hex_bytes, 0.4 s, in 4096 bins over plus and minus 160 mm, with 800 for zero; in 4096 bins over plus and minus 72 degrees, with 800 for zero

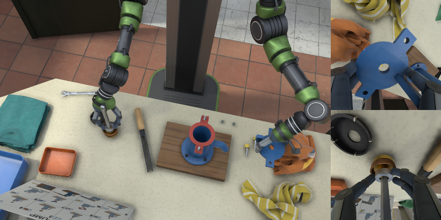R -221 1223 561, 12 89 -45, 97 -1 24, 34, tips 0 -31 145, 12 19 146, -12 21 146. L 388 1116 424, -18 98 -9, -92 -20 -32, 66, tips 0 43 143, 12 -41 145, -12 -39 145. Camera 1277, 1 89 46, 100 -1 0

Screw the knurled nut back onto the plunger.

7E9812816A327FCC29DEF8008807DC8007937E08007897D87FD7FC7FE800800800978800800800800800800800800800
